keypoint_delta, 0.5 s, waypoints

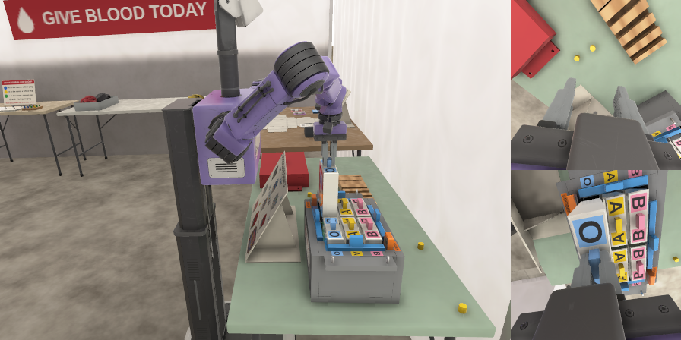R 214 378 1033, 0 100 1, 100 0 -7, 14. L 307 408 1479, 0 100 0, 59 0 -81, 54. Base. Camera 724, -2 36 93, 100 5 0

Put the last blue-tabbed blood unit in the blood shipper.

R500590501512499498485499500 L499500500 B500500500
